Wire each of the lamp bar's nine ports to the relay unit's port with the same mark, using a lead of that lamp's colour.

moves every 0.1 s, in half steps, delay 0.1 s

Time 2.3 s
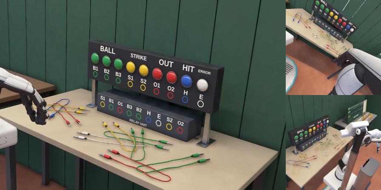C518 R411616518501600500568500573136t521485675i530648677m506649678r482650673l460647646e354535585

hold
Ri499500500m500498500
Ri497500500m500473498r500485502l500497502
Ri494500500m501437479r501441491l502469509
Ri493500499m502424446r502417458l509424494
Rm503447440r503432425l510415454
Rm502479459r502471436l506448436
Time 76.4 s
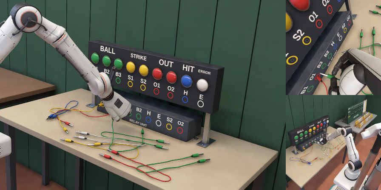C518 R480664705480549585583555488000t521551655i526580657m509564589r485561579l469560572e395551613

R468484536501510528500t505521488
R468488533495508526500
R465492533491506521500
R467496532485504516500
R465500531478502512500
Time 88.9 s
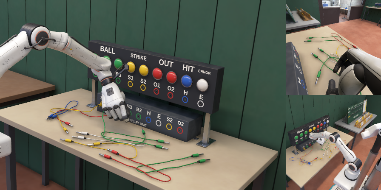C518 R501674684551585511498514401013t524542655i524591657m509562605r486557594l470555585e401578642

R577518419496522499500
R577518422493516499500
R577518422490510499500
R574518425489504500500
R565514435489500500500
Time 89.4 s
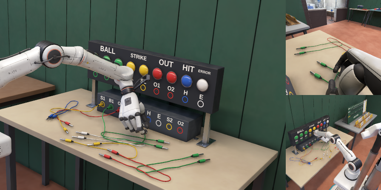C518 R520678664551586499482510402013t524542655i524591657m509562605r486557594l470555585e412591638

R552512448489498500500
R539508462490498499500
R526506475494496497500
R514502488497498497500
hold
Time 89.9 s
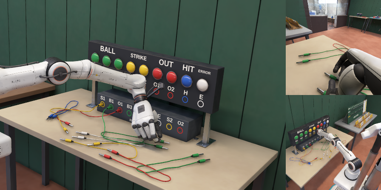C518 R534682650550586492483501401013t524542655i524591657m509562605r486557594l470555585e419605634

R497500500499500499500
R497498500
R499500499
R491508492500494500500
R481518485499488499500
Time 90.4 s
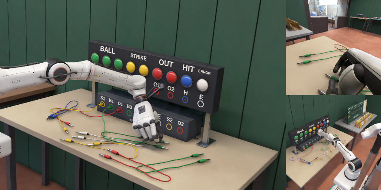C518 R534682650551586491483500401013t524542655i524591657m509562605r486557594l470555585e419606634

R483522483501490499500
R488524489
R496520493
R499518499499500501500
R499512499
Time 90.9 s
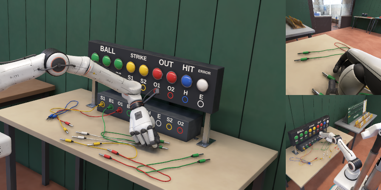C518 R532688647552585495489500401013t524542655i524591657m509562605r486557594l470555585e417596632

R499510499
hold
hold
hold
hold
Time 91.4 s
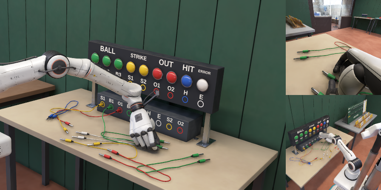C518 R532690647551586494489500401013t524542655i524591657m509562605r486557594l470555585e418598633

hold
R497500500
hold
hold
hold
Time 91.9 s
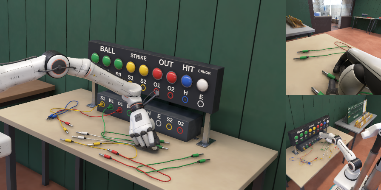C518 R532690647551586494489500401013t524542655i524591657m509562605r486557594l470555585e418598633

hold
R497500494t500501500i500498500
R494502489t501504498i501495498m500500499r500500499l501500499
R493506485t500502500i500497500m500500501r500500501l501500500
R493508487t500501499i500498499m500500501r500499500
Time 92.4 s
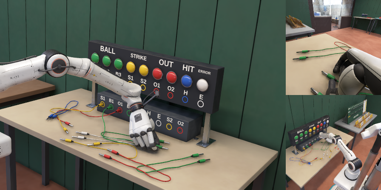C518 R531690646551586494489500401011t525543655i525590656m509562605r486557594l470555584e418597632

R494506492t500507497i501493497m500500497r500500497l500500498
Rt501513495i503487494m500499495r500500496l500500496
Rt501515495i503486494r500500496l501501496
Rt500509497i501492497m500500495r500500496l501501496
Rt500504500i500496500r500500496l501501496
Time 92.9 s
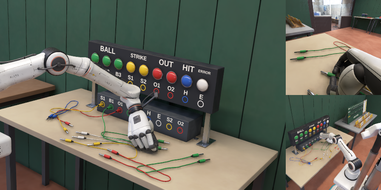C518 R530691644551586494489500401000t525552651i527581653m509561601r486557590l470556581e417595632

Rt500499501i499500501m500500496r500501496
R501502499t500501500i500498500m500500496r500501496l500501497
R504506498t501507498i501493497m500500496r500501496l500501497
R506508497t502511496i502490495m500501496r500501496l500501497
Rm500501497
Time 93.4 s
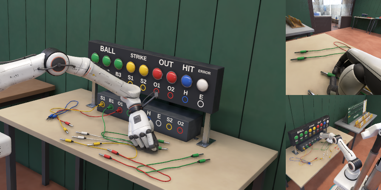C518 R531691644551586494489500401000t525552652i526581654m509561593r486558583l470558575e418596632

Rt501513495i502487494m500501497r499502498l500501498
Rm500502498
Rr499502498l500501499
Rt502513495m500501499r500502499
hold
hold
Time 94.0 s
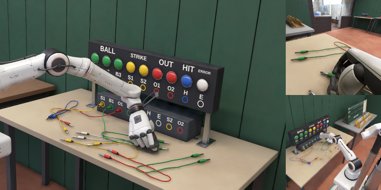C518 R531691644552586494489500401000t525553652i526580655m509564589r486561580l469559572e418596632

R500504497
R500498497
R500486497
R500470500t502512495i502488494r499501499
R500462500t501508497i501492496m500501499l500500499
R499468499t501504499i501495498
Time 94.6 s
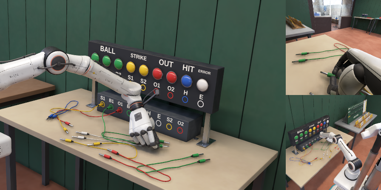C518 R531685644551586494489500401000t525553653i526580655m509564589r485561579l469559572e417593631

R499480499
R500490500l501500500
Rt501507498i501494498m500499501
R499500499
hold
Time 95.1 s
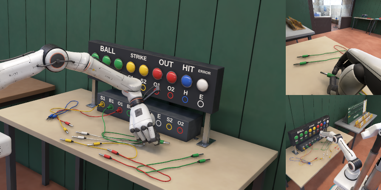C518 R531683644551586494489500401000t525553654i526581656m509564589r485562579l469560572e417591631

R496498504500498500500i501493496
R489494520501492501500
R480490539502486504500
R467486555503480506500
R456484569504472507500t502508496i502491496
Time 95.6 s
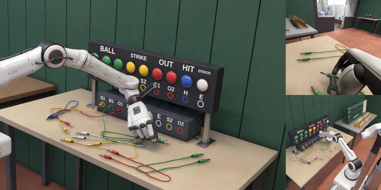C518 R527681652549587500499501400000t525553654i526580656m509564589r485562579l469560572e413586632

R444480582506464508500t502507497i502492497
R436480591507458510500t502509496i502490495
R432482592507456510500t502511495i502489494
R429482590509456508500t502513494i502488493
R427480585510456507500t502514493i502486492
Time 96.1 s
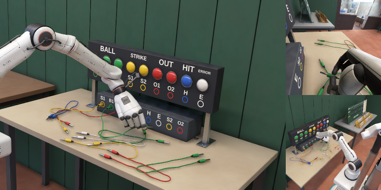C518 R512677675540590520533506406000t525553654i527580656m509564589r485562579l469560572e403571634

R424478585513454507500t502516492i502485491
R423476581514454505500
R423474576517454502500
R424470566518452501500
R439482552516458501500
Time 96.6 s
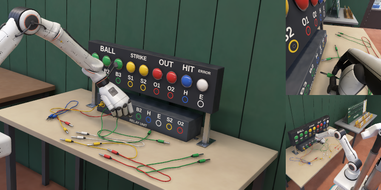C518 R490670699524587544569517429000t525553654i526580656m509564589r485562579l469560572e389556631

R477520536510476501500
R508554524
R516554515
R510534510
R506514503
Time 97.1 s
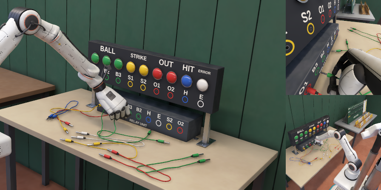C518 R486678708516584552579521442000t525553654i526580656m509564589r485562579l469560572e389556631

Rt503515493i503486492
Rt502510495i502490494m500501499
Rt502507497i501493497r500500499
hold
hold
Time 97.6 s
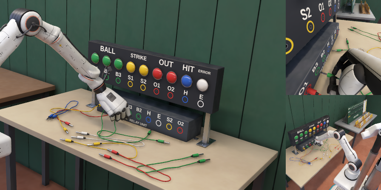C518 R486679708516584552578521442000t525553654i526580657m509565588r485561579l469560572e390558632

R500502497i501493496m500499501
hold
hold
hold
R504496504494498503500
R507494507490498504500
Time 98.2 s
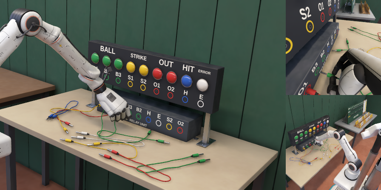C518 R486679708516584552578521442000t525553654i526580656m509564589r485561579l469560571e390558632

R507496510493498504500i501492496r500500501
R507500510i501493496
R507500510
R507500510
R509498511
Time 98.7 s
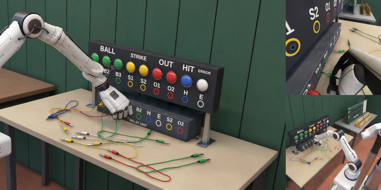C518 R488678711513587548579521442000t525553654i526580656m509564589r486561580l469559572e392560634

R509498511
R504500507
hold
R500498500501500499500t502509496i502491496
Rt502510495i502490494
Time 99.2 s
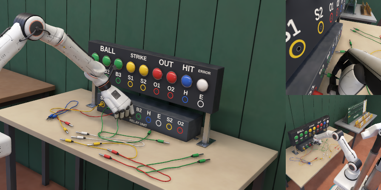C518 R490678713513587548579521442000t525553654i526580656m509564589r486561580l469559572e392562635

Rt502512494i502488493
Rt502516492i503485491l501500501
R504502504t504524487i505477486m500500501
R509502511t504526485i505476484
R512502517i506475484
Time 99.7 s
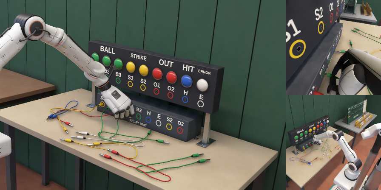C518 R491679714513586549579521442000t525553654i526580657m509564590r486561580l469559572e393563636

R513502518t505526485m500500499r500500499
R513500518
R515500519
R512500517
R510498512
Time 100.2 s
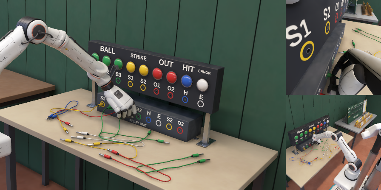C518 R493679717513587548578521442000t524553654i526580656m509564589r486561580l469559572e394566638

R512500514t504526485
R512500514
hold
hold
R506500506t505520490i504480489
R503500503t501507497i501493497
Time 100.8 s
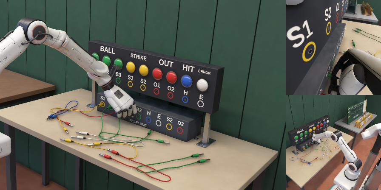C518 R493679718513586548578521441000t522553654i526580657m509564589r486561580l469559572e395567638

R501500501t500499500i500501500l500500501
R501500499t500498500l500500501
R500502497t501498500i500502500l501500500
R496502493t501498500i500503500l501500500
R488492483t501495500i499506500m500499503r500499502l501499501
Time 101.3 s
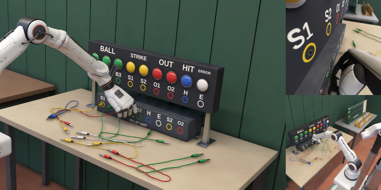C518 R494679718513586549579521442000t522551654i526582657m509564589r486561580l469559573e395566638

R484478471t501494500m500499508r500500505l500499502
R478460457t501496501m500497510r500499506l501496505
R473452447499504501500t501499501m500499510r500495506l501498507
R477462448497522506500m500500503r500496506l501499504
R482478455496540510500m500500503r500499506l501500502
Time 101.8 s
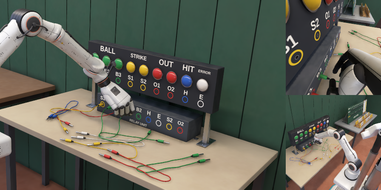C518 R489671709514586548578520441008t523545655i525588657m509561599r486559586l469556578e390557631

R483492459495552511500t501500500m500500503r500501505l500500502
R485498458495556511500r500500503
R483506454495556511500m500501503r500500502l500500502
R483508454495556509500l501500502
R480510454495556509500l501500502
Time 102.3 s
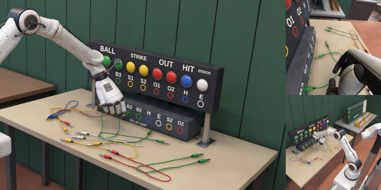C518 R485669695526589537542524412007t524546655i525588657m509561604r486557593l469556582e388557633

R479512452493556510500l501500502
R478516451492556509500
R475518451492556509500
R475520451490556507500
R473522450487556507500
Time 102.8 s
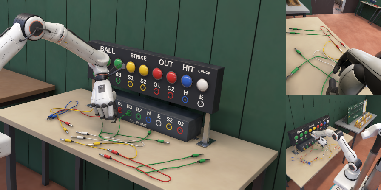C518 R479672680533593513484520403008t524546655i525588657m509562605r486557594l470556584e394565637

R472524451483554506500
R472526451482552505500
R473528458483544506500
R479526467485536505500
R485520475487528502500
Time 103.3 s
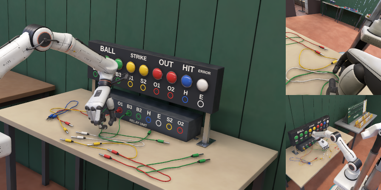C518 R472678667529595488445506417008t524546655i525588657m509562605r486557594l470556584e400575640

R490514482492518500500
R493508490496508502500
hold
R499500499
hold
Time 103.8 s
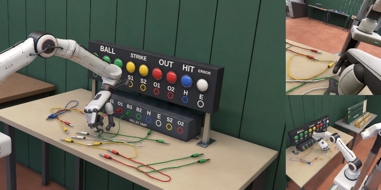C518 R470681662525594477433500426008t524546655i525588657m509562605r486557594l470556584e403580641

R497502497
R490508490500502500500t500503499i500497499r500500499
R485516483t500502500i500498500r499500500
R488524486t500503499i501497499r500500499l500500499
R494528494t500500501i500499500r500500501l500499500
R497528500t500499500i500500499
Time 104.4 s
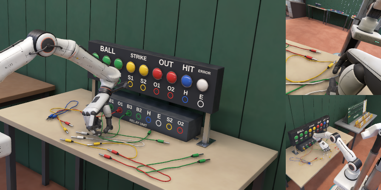C518 R468685660525594477433500426004t525548654i525586656m509562605r486557593l470556584e403580640

R500522500i500501500
R499514499
R499508499
R500504500
hold
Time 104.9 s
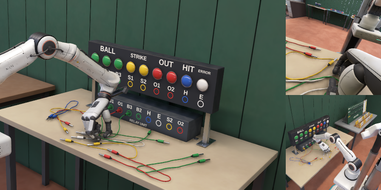C518 R467690660525594477432500426006t524547654i526586656m509562605r486557594l470555584e404582641

hold
hold
R499502499t500505500i500495500
hold
Rt500505500i500495500
Rt500503500i501495500
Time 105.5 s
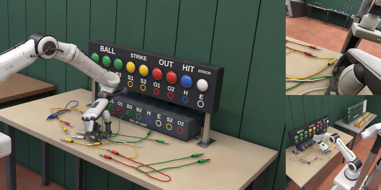C518 R467690660525594477432500426000t525551654i526583656m509562605r486557594l470555584e404582641

Rt500502500i501495500
Rt500503500i501495500
Rt500503500i500495500
Rt500504500i500496500
Rt500504500i500496500
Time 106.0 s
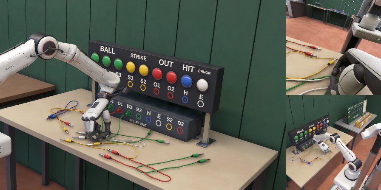C518 R467690660525594477433500426000t525555655i527575657m509562605r486557594l470555584e404582641

Rt500504500i501495499
R497494500t500501499i500499499
R494486500t500503498i500497498r500500499
R486476503500498500500t500506497i501494497m500500496r500500496l501501497
R476468508500496500500t501508496i502492496l501501496
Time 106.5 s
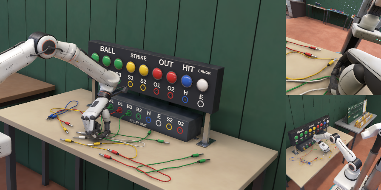C518 R467688660525594477433500426000t524556655i526575657m509562605r486557594l470555584e404581641

R464462515500494500500m500500495r500500496
R457458519500492500500i501493496m500500495r500500496l501501496
R454458522500488500500r500500496
R454458525499486501500m500500496r500501496l501501497
R454460528499484501500m500500496r500501496l500501497
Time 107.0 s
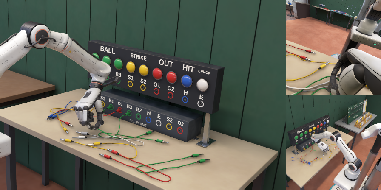C518 R456677666528594480440501420000t525556655i526575657m509562597r486557587l470557578e393568641

R455460529500482500500m500500496r500501496l500501497
R455460529500482500500m500500496r499501496l500501497
R455460529499482501500m500501496r499501497l500501497
R457458531499482501500r499501497
R460458531500482500500m500502498r500502498l500501499
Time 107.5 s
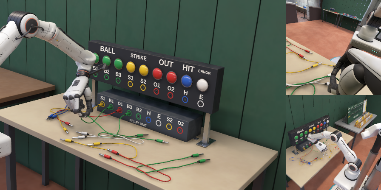C518 R444666674530594485455500411000t525556655i526575657m510563590r486558581l469559573e382559641

R465456531500480500500
R468454533499480501500r500502499
R470452535497480500500
R470454535499480499500
R468452533500480500500
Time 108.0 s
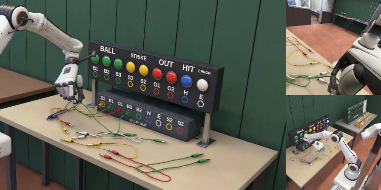C518 R436654683533594490471500404000t525556655i526575657m510564589r486560579l469560572e374554640

R471454533500480500500
R481456540500480500500
R493458545500482500500
R496458548500482500500
R496460548500482500500
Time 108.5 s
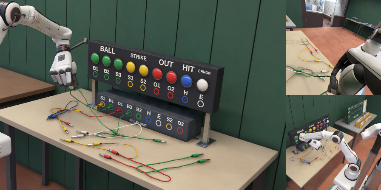C518 R430641694534594496489500401000t525556655i526575657m510564589r486561579l469560572e368552640

R497466541500484500500
R498470534501488499500
R498476526501490499500
R498484517500492500500
R500494508
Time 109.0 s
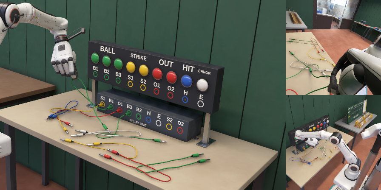C518 R428631706534594501504500400000t525556655i526575657m510564589r486561579l469560572e366554643

hold
R501500499501500499500
hold
hold
hold
